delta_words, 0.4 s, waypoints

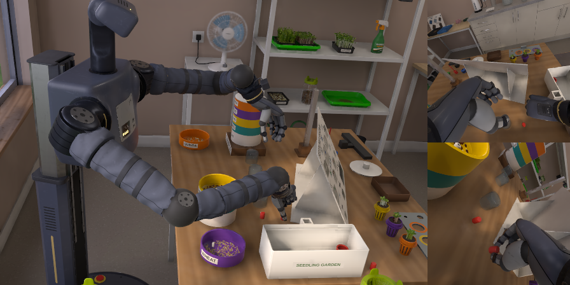R 293 829 1190, 36 93 -3, 8 0 100, 3, tips 15 33 124, 16 58 126, 6 44 66, -10 41 58, -22 40 53. L 237 610 1293, 8 94 -34, -90 -8 -43, 33, tips 15 -23 124, 21 -71 125, 4 -71 126, -12 -71 122, -28 -74 109. Base. Camera 885, 4 44 90, 100 -8 0

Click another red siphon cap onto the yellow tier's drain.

R left 56 up 60 away 11 ccw 2 close 3t501512497i502489496m500500498r500501499l500501498 L right 0 close 1t500500500m500500500r500500500l500500500 B500500500
